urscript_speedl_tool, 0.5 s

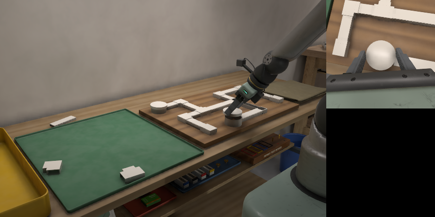R 253 396 1006, -45 83 32, 59 1 81, 67. Camera 477, 0 37 93, 100 -1 0

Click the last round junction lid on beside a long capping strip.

speedl(in_tool([-0.012, 0.005, 0.004, 0.00, 0.00, 0.00]), a=5)
rq_move(119)
